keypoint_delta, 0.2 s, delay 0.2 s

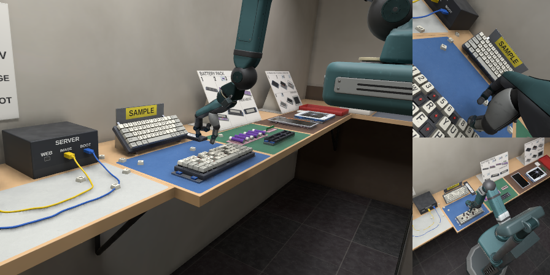R 14 249 947, 3 100 7, -85 -1 52, 16, tips 15 25 124, 16 68 125, 6 44 74. Camera 1138, 1 25 97, 100 -6 0

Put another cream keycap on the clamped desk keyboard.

R454528559519495536506495531t500500500i500500500m500500500
